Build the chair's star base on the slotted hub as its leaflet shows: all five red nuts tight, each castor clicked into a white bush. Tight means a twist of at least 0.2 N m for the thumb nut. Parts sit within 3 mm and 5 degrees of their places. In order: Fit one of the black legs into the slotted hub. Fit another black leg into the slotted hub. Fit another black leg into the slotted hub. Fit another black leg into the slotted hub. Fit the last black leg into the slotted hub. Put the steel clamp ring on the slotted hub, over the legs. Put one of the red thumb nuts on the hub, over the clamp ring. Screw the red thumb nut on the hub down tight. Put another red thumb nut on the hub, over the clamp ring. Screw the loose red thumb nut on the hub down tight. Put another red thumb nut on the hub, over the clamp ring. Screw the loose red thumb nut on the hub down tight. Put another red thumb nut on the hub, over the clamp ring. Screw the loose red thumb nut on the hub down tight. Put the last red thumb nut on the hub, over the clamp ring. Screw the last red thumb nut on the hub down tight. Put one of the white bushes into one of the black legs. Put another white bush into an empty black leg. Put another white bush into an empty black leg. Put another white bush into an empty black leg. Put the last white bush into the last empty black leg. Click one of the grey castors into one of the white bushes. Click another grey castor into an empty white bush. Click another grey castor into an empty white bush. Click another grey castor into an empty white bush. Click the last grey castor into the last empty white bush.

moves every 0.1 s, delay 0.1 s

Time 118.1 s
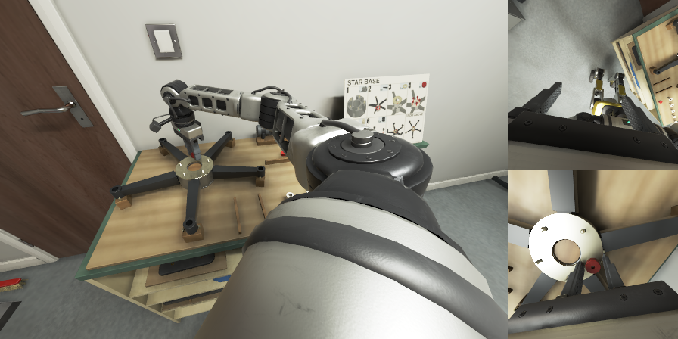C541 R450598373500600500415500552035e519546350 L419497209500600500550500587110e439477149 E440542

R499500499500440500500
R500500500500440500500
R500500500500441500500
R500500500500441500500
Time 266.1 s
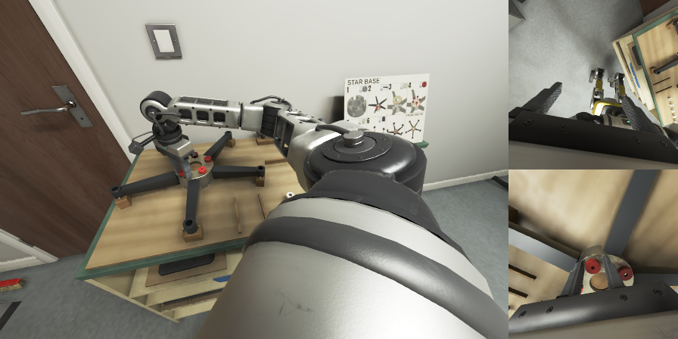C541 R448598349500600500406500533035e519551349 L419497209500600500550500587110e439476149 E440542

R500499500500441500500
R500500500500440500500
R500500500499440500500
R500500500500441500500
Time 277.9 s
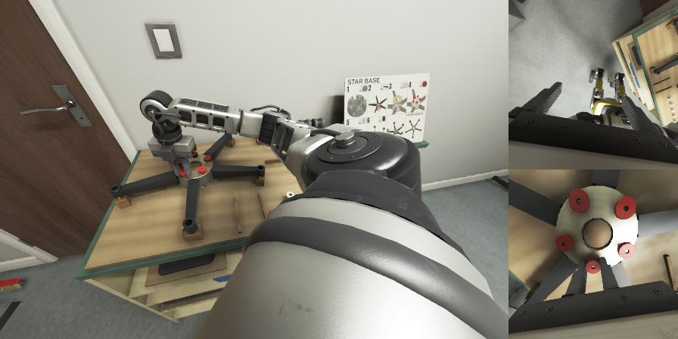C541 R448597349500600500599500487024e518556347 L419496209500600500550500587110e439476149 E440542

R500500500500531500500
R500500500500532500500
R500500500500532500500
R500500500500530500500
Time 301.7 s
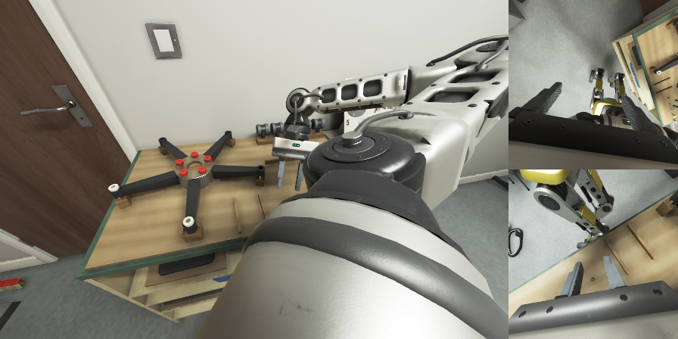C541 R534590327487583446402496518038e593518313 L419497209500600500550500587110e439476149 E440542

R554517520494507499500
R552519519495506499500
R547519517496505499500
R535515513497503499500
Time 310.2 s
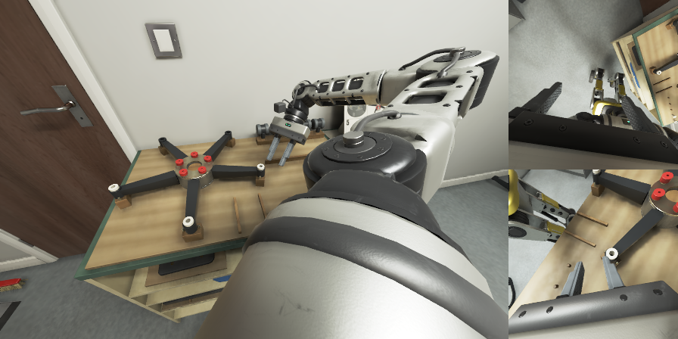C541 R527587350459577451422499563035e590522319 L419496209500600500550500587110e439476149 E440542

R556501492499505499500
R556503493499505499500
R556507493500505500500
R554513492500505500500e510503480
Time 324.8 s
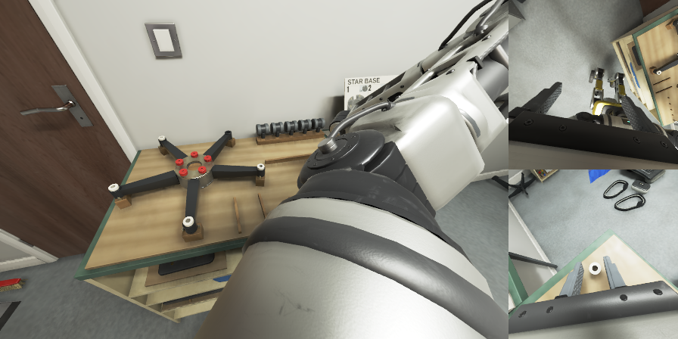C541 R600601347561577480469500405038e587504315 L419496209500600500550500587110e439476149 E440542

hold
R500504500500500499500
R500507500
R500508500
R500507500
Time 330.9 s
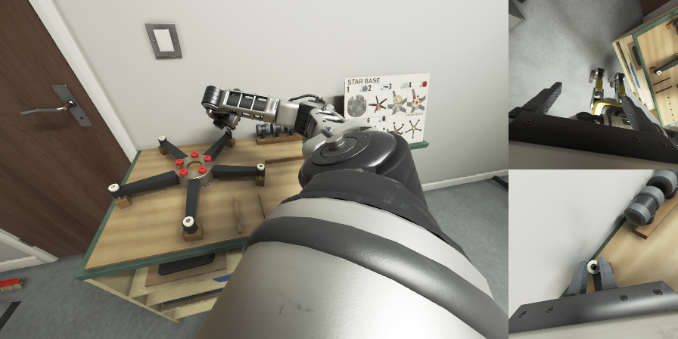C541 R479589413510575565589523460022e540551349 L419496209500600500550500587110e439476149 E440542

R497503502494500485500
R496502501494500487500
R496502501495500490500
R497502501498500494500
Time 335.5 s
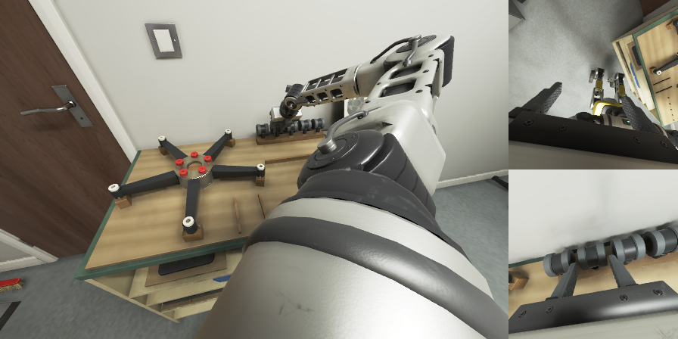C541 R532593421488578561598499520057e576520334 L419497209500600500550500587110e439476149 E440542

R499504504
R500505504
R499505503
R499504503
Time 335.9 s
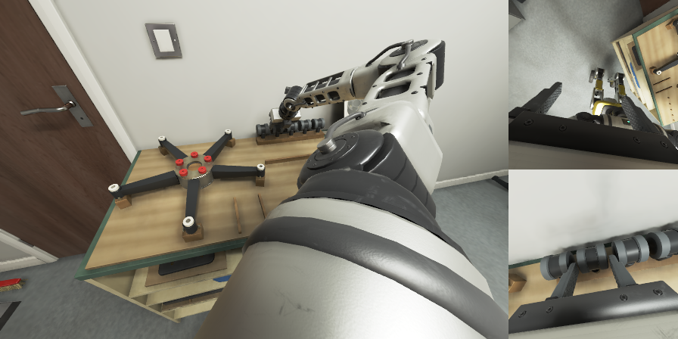C541 R531595423488578561598499520057e574522336 L419497209500600500550500587110e439476149 E440542

R500504504
R500504504
R499504503
hold
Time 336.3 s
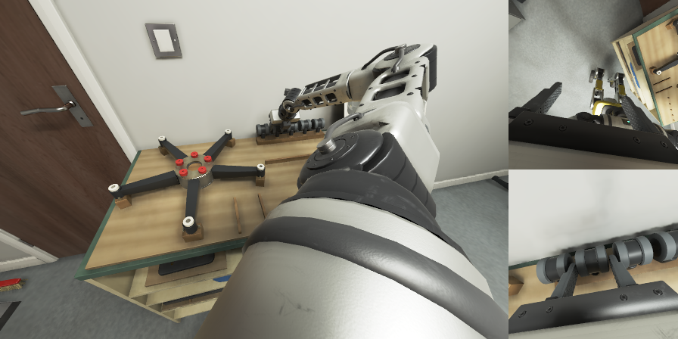C541 R531597425488578561598499520057e573524337 L419497209500600500550500587110e439476149 E440542

hold
R500500500500500500460
R500500500500500500460
R500500500500500500490
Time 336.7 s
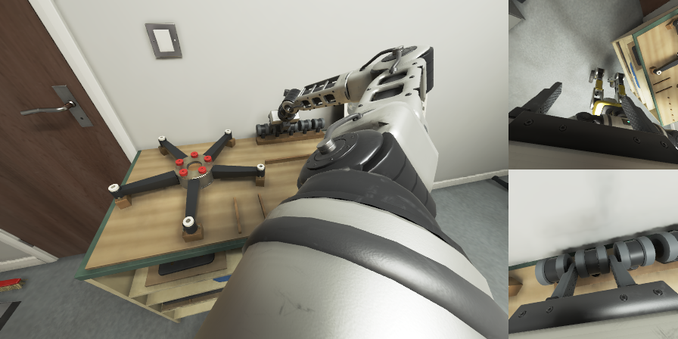C541 R531598425488578561598499520051e573524337 L419497209500600500550500587110e439476149 E440542

R500500500500500500490
R500500500500500500490
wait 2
R500491500
R499481500
R497469500500499500500
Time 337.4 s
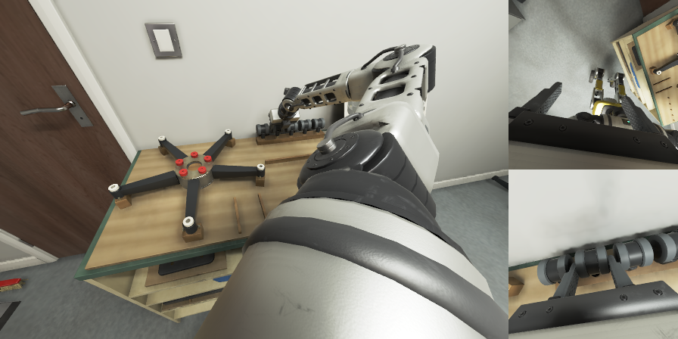C541 R531594425488578561598499520051e574522336 L419496209500600500550500587110e439476149 E440542

R493461499499498500500
R484457498499497500500
R472458496499495500500
R458468493499493500500
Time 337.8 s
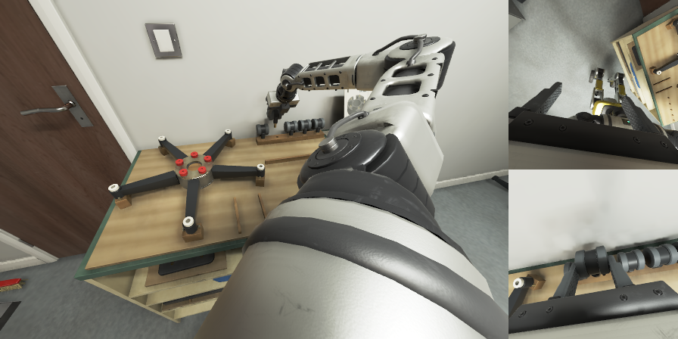C541 R525578424486579560597499523051e575520334 L419497209500600500550500587110e439476149 E440542

R448479491499492500500
R443488491500492500500
R442492490500492500500
R441495490500492501500
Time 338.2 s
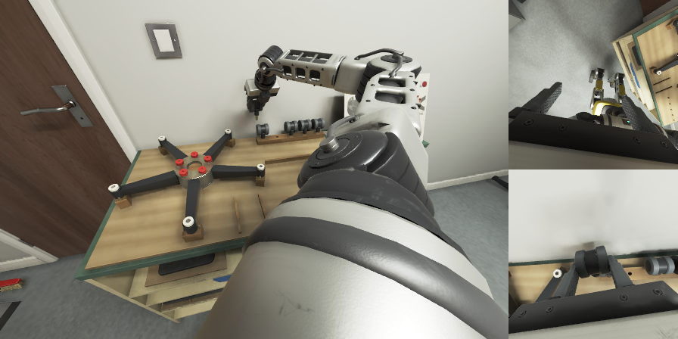C541 R500569420479580557593499536051e566530342 L419497209500600500550500587110e439476149 E440542

R441496490500492501500
R441498490500492500500
R441499490500492500500e455524512
R441499490501492501500e455516509
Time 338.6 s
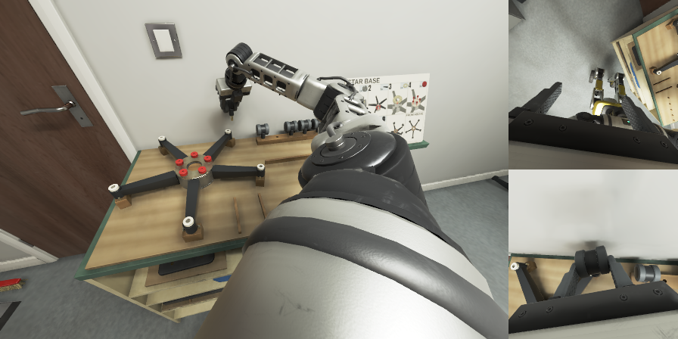C541 R477568416472580553589500546051e553541348 L419497209500600500550500587110e439476149 E440542

R441499490501492501500
R441501489501492501500
R441502489501492501500
R442503490501493501500
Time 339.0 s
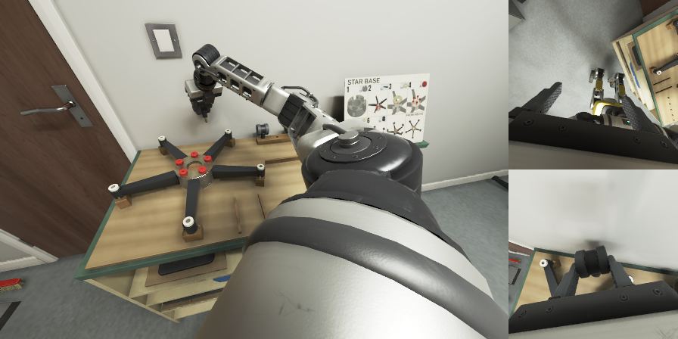C541 R451568411465579550582500557051e532547350 L419497209500600500550500587110e439476149 E440542

R442503490501492501500
R441506489501492501500
R442508489502492501500
R446511490502492502500
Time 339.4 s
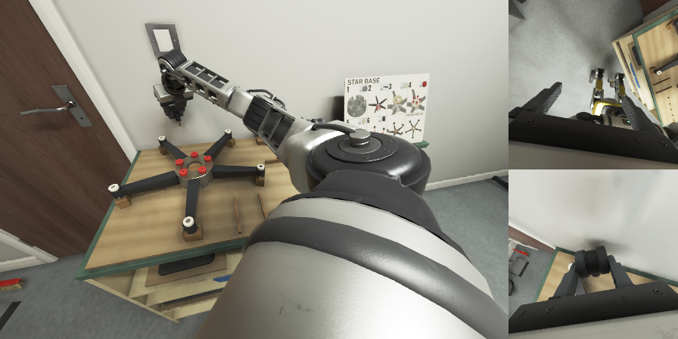C541 R425571407459579546575500566051e510548348 L419497209500600500550500587110e439476149 E440542

R453514492502492502500
R466514495502494501500
R479512497501496501500
R490507499
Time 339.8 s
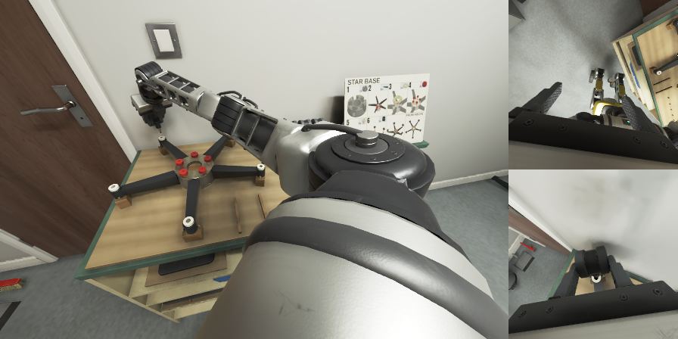C541 R406577404453577544567500574051e491545340 L419497209500600500550500587110e440476149 E440542

hold
hold
hold
hold
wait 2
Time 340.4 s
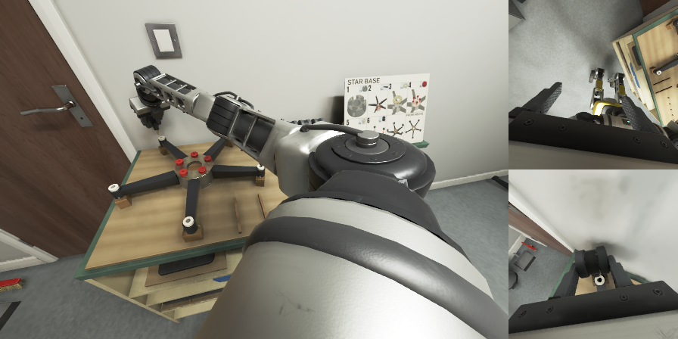C541 R405577404452576543567500574051e490545339 L419497209500600500550500587110e439476149 E440542

R503500498
R506500495
R507501495
R506501495
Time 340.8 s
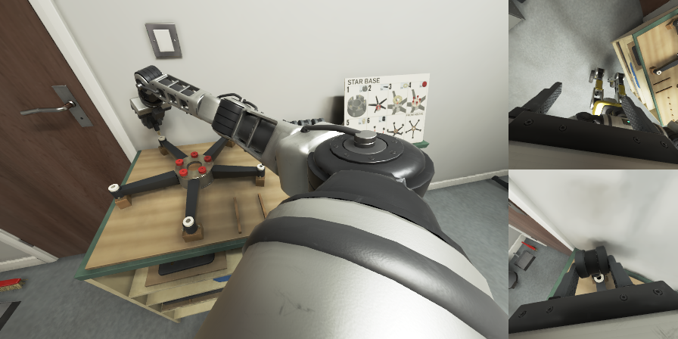C541 R407577402452576544567500574051e493547340 L419497209500600500550500587110e439476149 E440542

R504502496
R502504499
R500505500
R499505500
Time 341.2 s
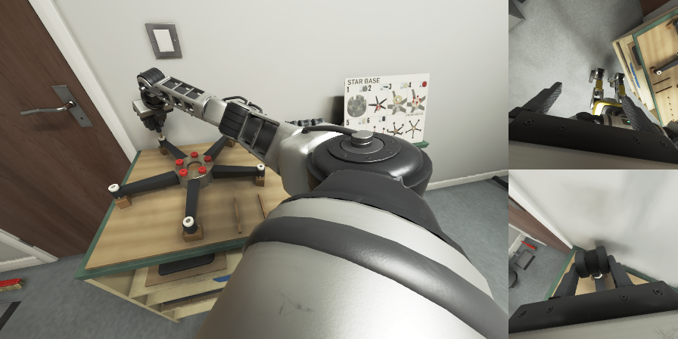C541 R408579401452576543567500574051e496549342 L419497209500600500550500587110e439476149 E440542

R500504500
R500504500
hold
hold
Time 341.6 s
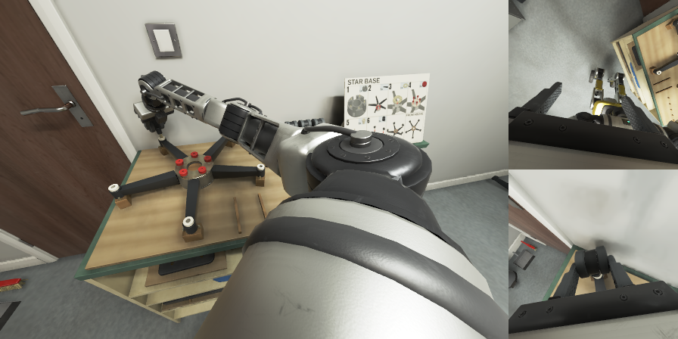C541 R408581401452576543567500574051e496550342 L419497209500600500550500587110e439476149 E440542

hold
R500501500
R500504500
R500506500
R500506500
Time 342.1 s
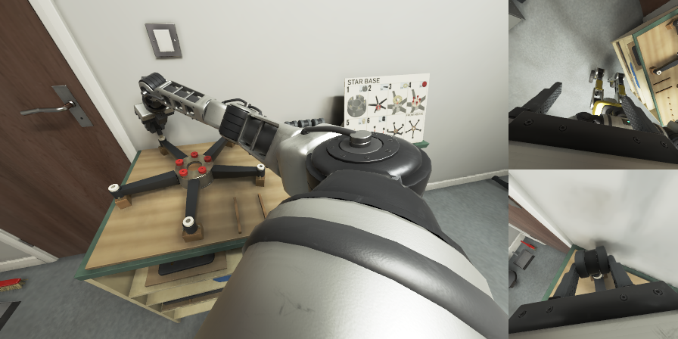C541 R408582401452576543567500574051e496551341 L419497209500600500550500587110e439476149 E440542

R500505500
R500505500
R500505499
R500506499
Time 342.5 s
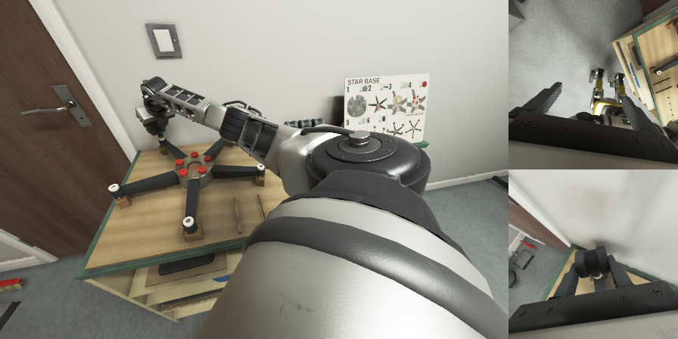C541 R408584401452576544567500574051e496552341 L419496209500600500550500587110e439476149 E440542

R501508500
R501511500
R501513500
R501515500
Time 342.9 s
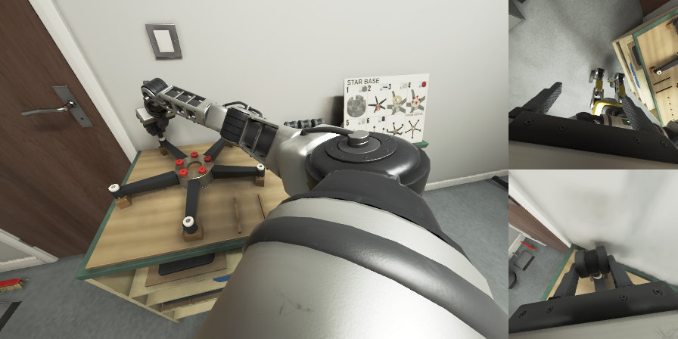C541 R408584401451575544567500574051e496552342 L420497209500600500550500587110e439476149 E440542

R501518500
R500520500
R501522500
R501524500
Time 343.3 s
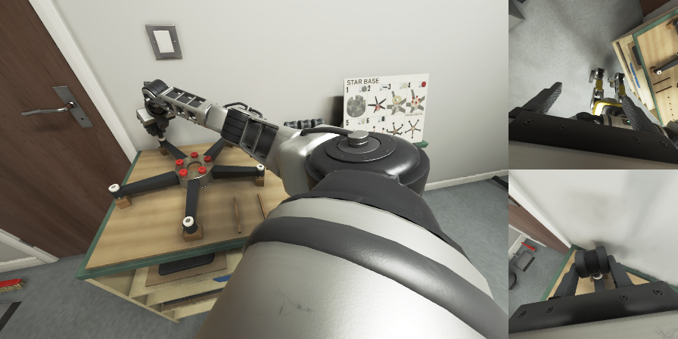C541 R408584402450574545567500574051e496553342 L420497209500600500550500587110e439476150 E440542

R501527500
R500503501499500498500
hold
hold
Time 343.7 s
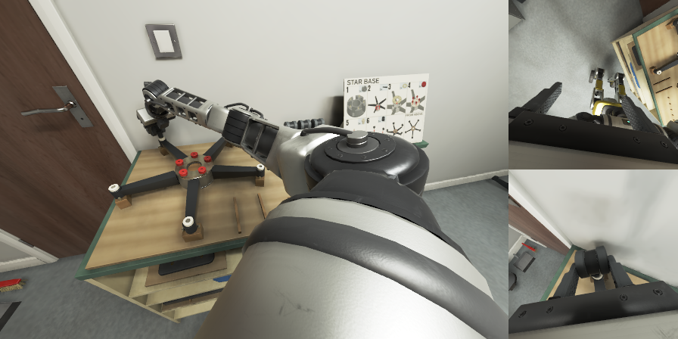C541 R408584402450574545567500574051e497553342 L419497209500600500550500587110e439477149 E440542

hold
hold
hold
R501502500498500498500
R501500500
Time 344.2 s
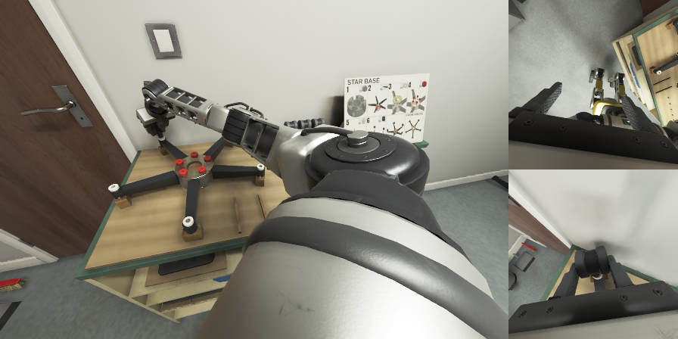C541 R408584401450574545567500574051e497553342 L419496209500600500550500587110e439476149 E440542

hold
hold
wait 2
R500500500499500498513
hold
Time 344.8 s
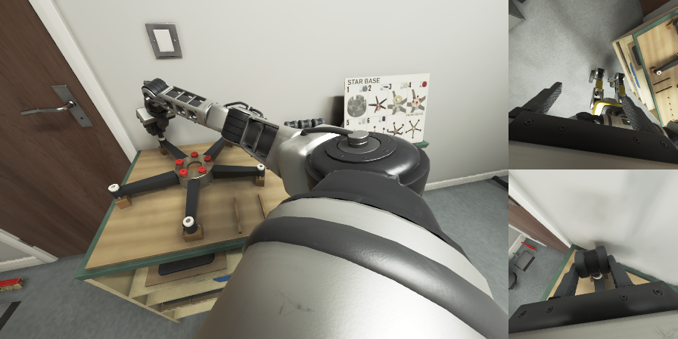C541 R408584401451575544567500574051e497552342 L419496209500600500550500587110e439476149 E440542

hold
R500500499
R500495499
R500487500
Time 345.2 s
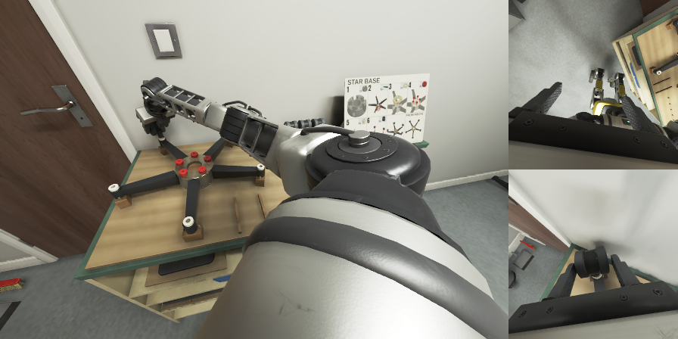C541 R408584401452576544567500574064e496552341 L419496209500600500550500587110e439476149 E440542

R503478501501499499500
R509470501502496497500
R523474504505490492500
R542488508509482486500
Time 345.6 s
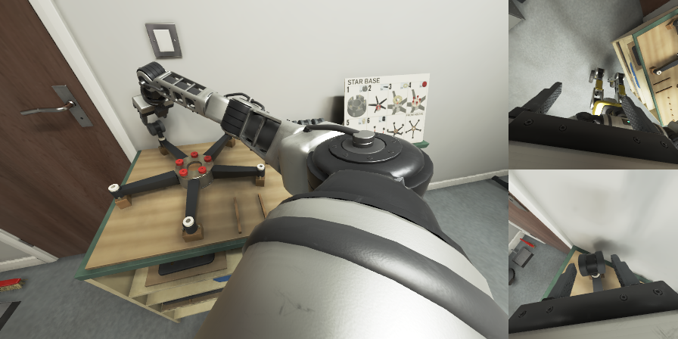C541 R413573402454577543561493579064e500547344 L419497209500600500550500587110e439476149 E440542

R555498510511476481493
R559501510512472478500
R559501510513469477500
R559502510513466475500
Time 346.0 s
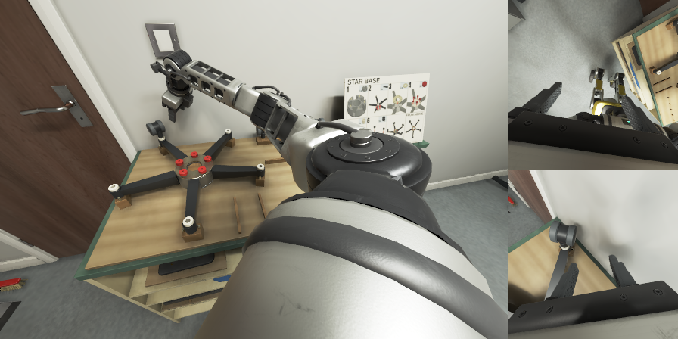C541 R434572406460582541526467591057e515546349 L419496209500600500550500587110e439476149 E440542

R560502510512463474500
R559501510511461473500
R559502510510460473500
R559505509509460474500
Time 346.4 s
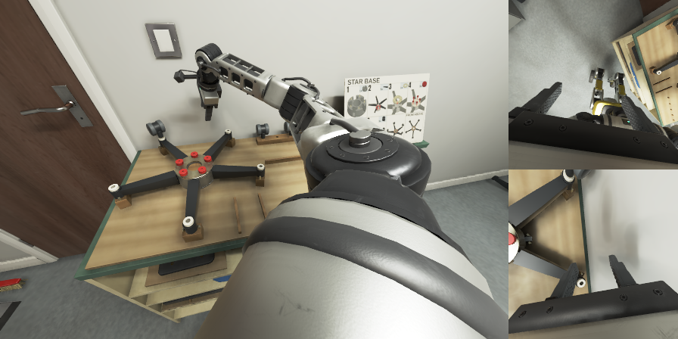C541 R460572410472588538460453579057e532543351 L419496209500600500550500587110e439476149 E440542

R559509509507461476500
R558512510505462477500
R557516510504464479500
R556519509503466481500
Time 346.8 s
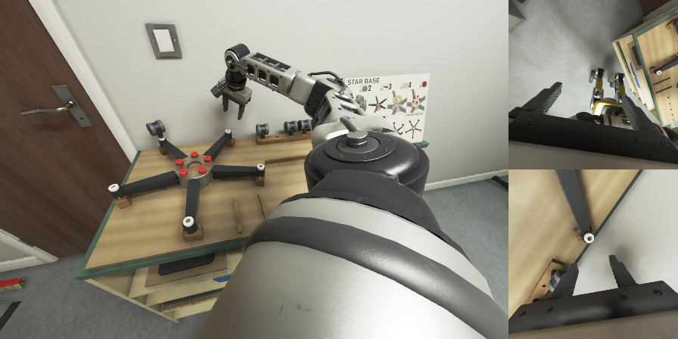C541 R489578415485593533408474529057e550538349 L419497209500600500550500587110e439476149 E440542

R554520509502469482500
R550521508501472484500
R540518506500478488500
R529513505500485492500
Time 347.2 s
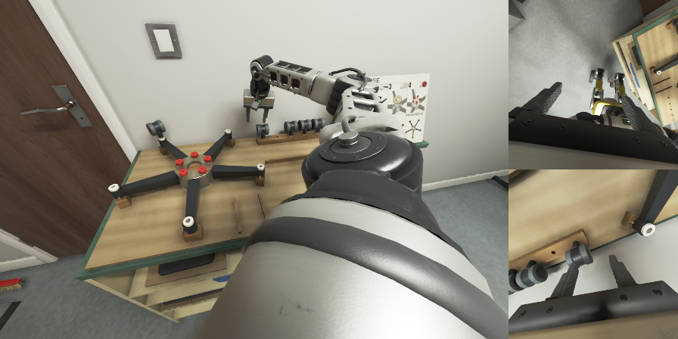C541 R509585418493595531400495492057e558536346 L419497209500600500550500587110e439476149 E440542

R517508503500491495500
hold
hold
hold
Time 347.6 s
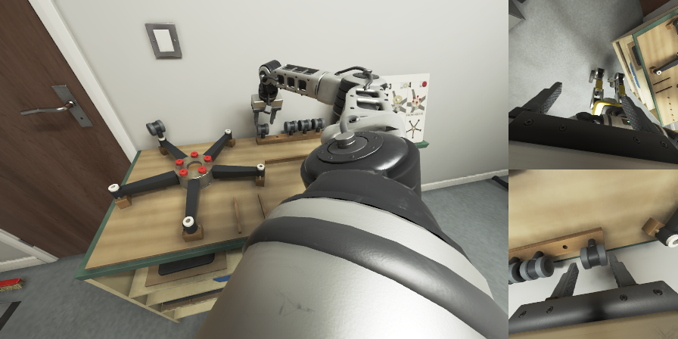C541 R515588418495595530402501480057e561535345 L419497209500600500550500587110e439476149 E440542

R500500500
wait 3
R499505501501499500500
R499510503502499501500
R499514504
R499515505
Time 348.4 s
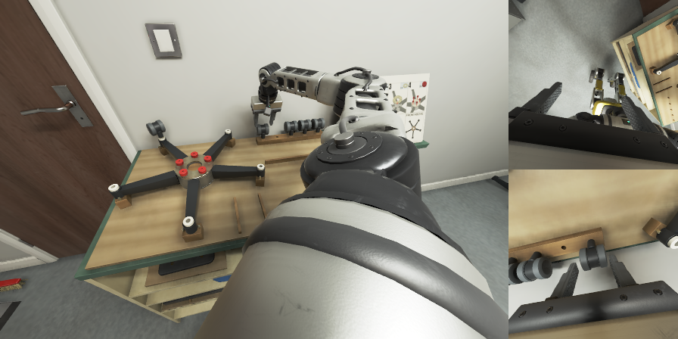C541 R515591419494595531402501480057e561536345 L419497209500600500550500587110e439476149 E440542

R498514505
R499512504
R500508502
R500504501
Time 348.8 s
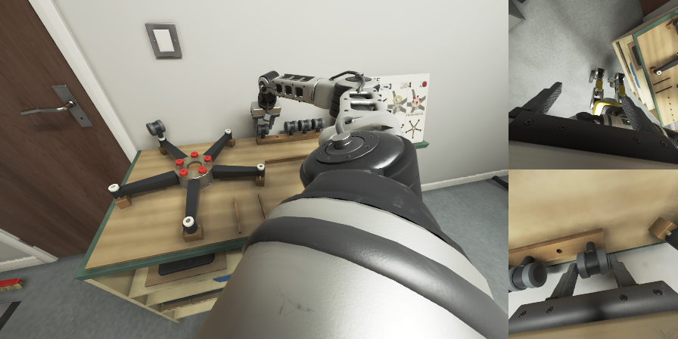C541 R514597421494595531402500480057e559537345 L419497209500600500550500587110e439476149 E440542

R500502501
hold
hold
R500499500500500500460
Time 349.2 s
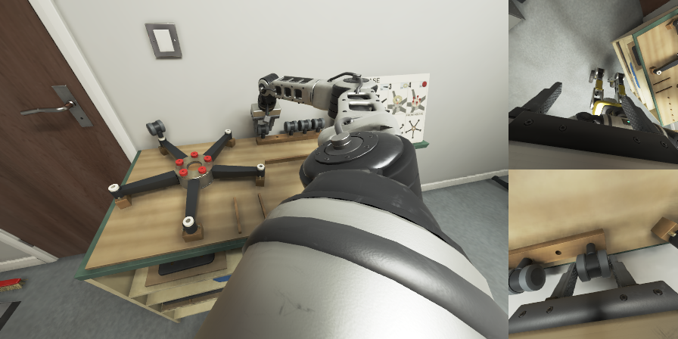C541 R514598422494595531402500480057e559538346 L419497209500600500550500587110e439476149 E440542

R500499500500500500460
R500500500500500500460
R500500500500500500490
R500500500500500500490
R500500500500500500490
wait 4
R500490500
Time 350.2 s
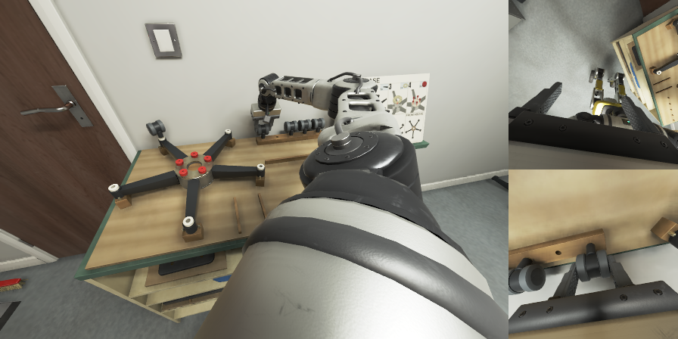C541 R514598421494595531402500480051e559538346 L419497209500600500550500587110e439476149 E440542

R499480499500501500500
R500470490498507500500
R499464479496514501500
R500462466495524502500
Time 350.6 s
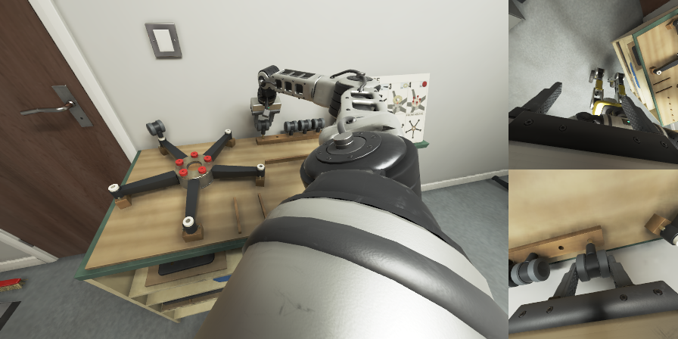C541 R514588418496595530401500487051e561535345 L419496209500600500550500587110e439476149 E440542

R500466455494533502500
R500474449494540501500
R500483448493545500500
R500491449495547498500
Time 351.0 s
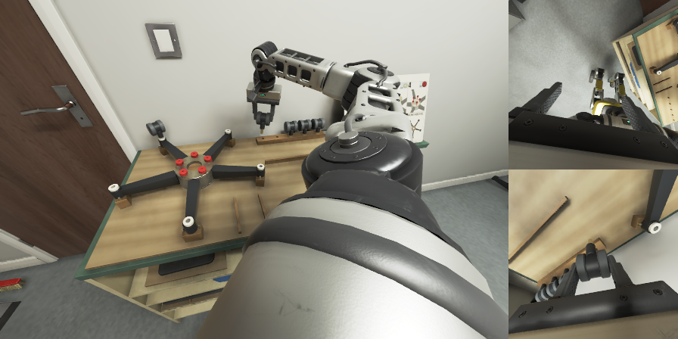C541 R514575399507597522408498538051e566532342 L419497209500600500550500587110e439476149 E440542

R500497450497548497500
R500502449499548496500
R500505447500547494500
R500507446502544493500
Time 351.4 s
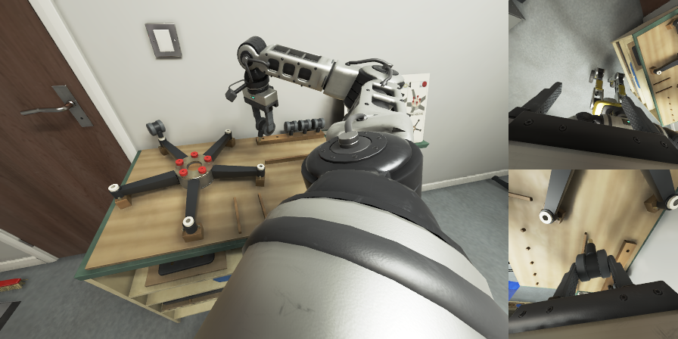C541 R514574377522597508455503589051e566532342 L419496209500600500550500587110e439476149 E440542

R500508448503540492500
R500508459502530494500
R500506472501519496500
R500504485501510497500
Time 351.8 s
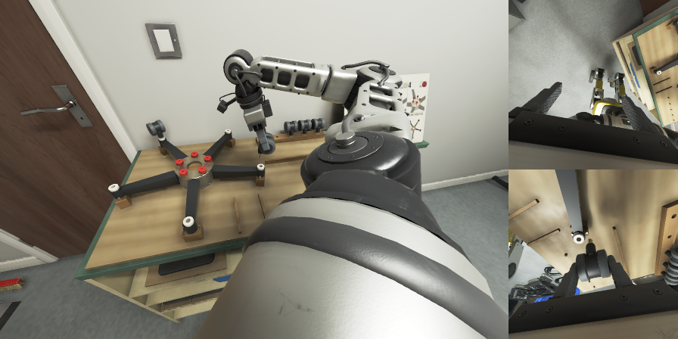C541 R514577358533594498505500600051e565532343 L419497209500600500550500587110e439476149 E440542

hold
hold
hold
hold
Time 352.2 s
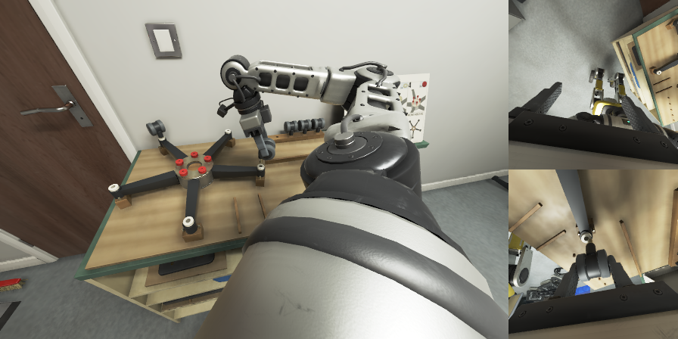C541 R514577355535594497511499599051e565532343 L419497209500600500550500587110e439476149 E440542

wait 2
R500500498499500501500
R499500497
R499501496
R499501496
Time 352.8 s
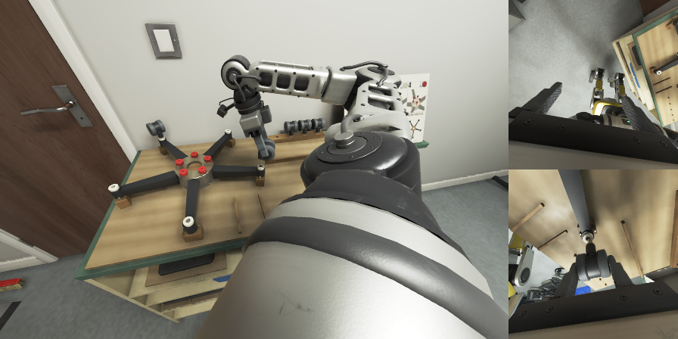C541 R513578354534594496511500599051e565532343 L419496209500600500550500587110e439476149 E440542

R500502498499500500500
R500504499
R500505500
R500505500
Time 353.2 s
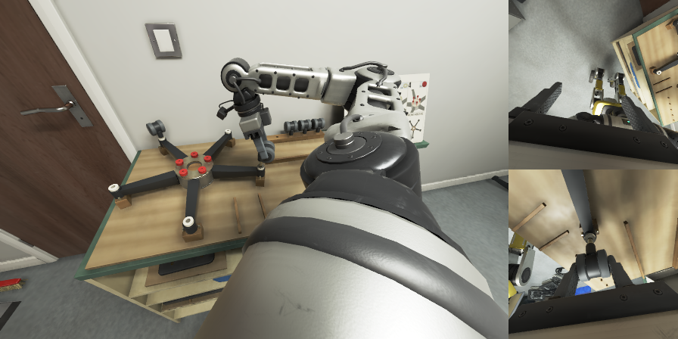C541 R513579353534594495511501599051e565532343 L419497209500600500550500587110e439476149 E440542

R500504500
R500503500
R500502500
hold
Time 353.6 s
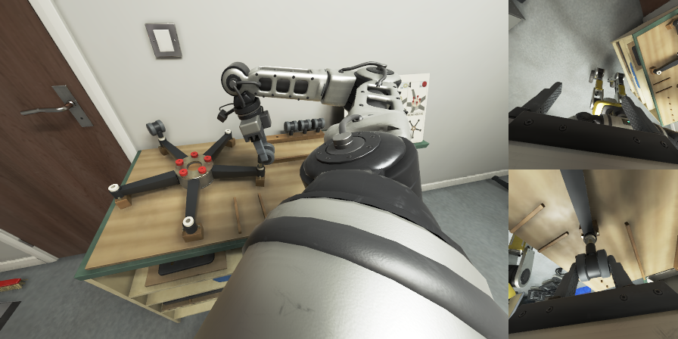C541 R513581353534594495511501599051e565532343 L419497209500600500550500587110e439476149 E440542

hold
R500500500
R500502500
R500505500
R500506500
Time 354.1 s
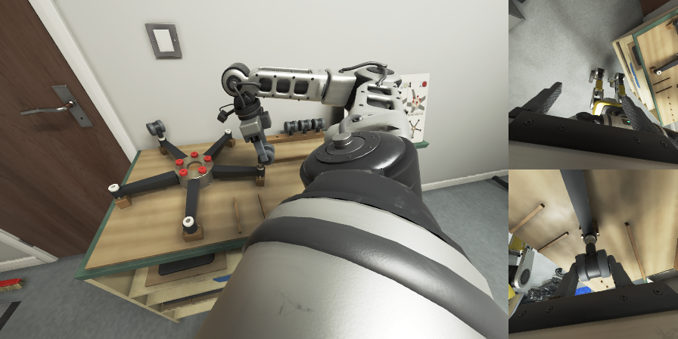C541 R513582353534594495511501599051e566532342 L419497209500600500550500587110e439476149 E440542

R500505500
R500505500
R500506500
R499506500
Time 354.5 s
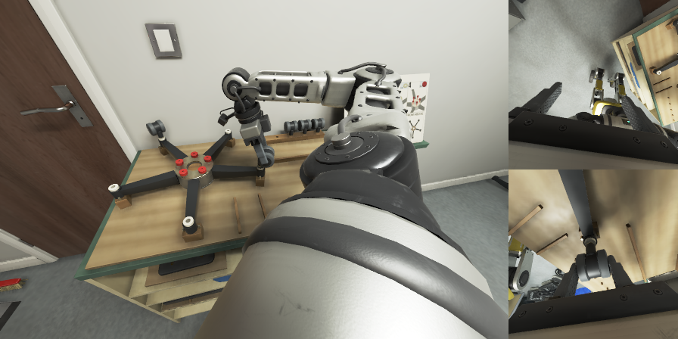C541 R513584353534594495511501599051e566532342 L419497209500600500550500587110e439476149 E440542

R499507500
R500509500
R500511500
R499513500
